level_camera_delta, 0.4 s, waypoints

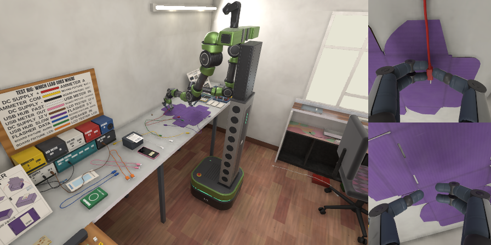R 106 888 1877, -14 99 0, -71 -10 -69, 20, tips 0 -19 129, 12 18 130, -12 18 130. L -143 936 1856, 8 100 3, -76 4 64, 5, tips 0 12 127, 12 -11 130, -12 -10 130. Base. Camera 1757, 1 50 86, 100 -2 0

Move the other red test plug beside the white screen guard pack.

R468505470490550527499t500499499i500500500m500500500 L491447430499487503495t500495498i500503498m500505497 B500500500
